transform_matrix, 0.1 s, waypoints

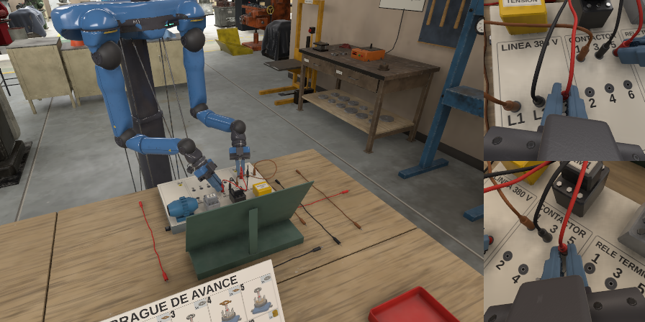R 503 -47 65, 59 24 -77, 38 -93 0, 11. L 501 87 68, 51 -47 -72, -68 -73 -1, 11. Base. Camera 1334 -754 846, -60 61 -51, 72 69 -2
right matrix: 0.713 0.377 0.592 0.503 0.292 -0.926 0.239 -0.047 0.638 0.002 -0.770 0.065; gripper: 0.011
left matrix: 0.528 -0.679 0.509 0.501 -0.494 -0.734 -0.467 0.087 0.691 -0.005 -0.723 0.068; gripper: 0.011
base: 0.000 0.000 0.000

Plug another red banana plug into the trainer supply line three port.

right matrix: 0.738 0.374 0.562 0.503 0.292 -0.928 0.234 -0.047 0.608 -0.009 -0.794 0.060; gripper: 0.000
left matrix: 0.543 -0.680 0.493 0.502 -0.500 -0.733 -0.461 0.087 0.675 0.003 -0.738 0.064; gripper: 0.000
base: 0.001 0.000 0.000
